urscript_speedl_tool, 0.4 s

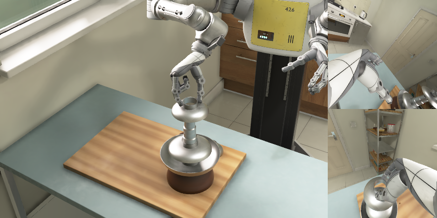R 44 743 1089, 11 86 -50, -98 0 -21, 28, tips 13 18 134, 16 76 136, 7 49 68, -11 47 60. L 401 738 1194, -82 39 -42, -49 -8 87, 104, tips 9 10 133, 25 -112 135, 7 -113 135, -11 -113 131. Base. Camera 1086, -2 58 82, 100 4 0

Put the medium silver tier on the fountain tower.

speedl(in_tool([-0.054, 0.004, 0.089, -0.01, 0.02, -0.01]), a=5) # right
rq_move(223) # right
set_thumb([0.000, 0.000, 0.000]) # right
set_index([0.000, 0.000, 0.000]) # right
set_middle([0.000, 0.000, 0.000]) # right
set_ring([0.000, 0.000, 0.000]) # right
speedl(in_tool([0.000, 0.000, 0.000, 0.00, 0.00, 0.00]), a=5) # left
rq_move(0) # left
set_thumb([0.000, 0.000, 0.000]) # left
set_index([0.000, 0.000, 0.000]) # left
set_middle([0.000, 0.000, 0.000]) # left
set_ring([0.000, 0.000, 0.000]) # left
set_base([0.000, 0.000, 0.000])
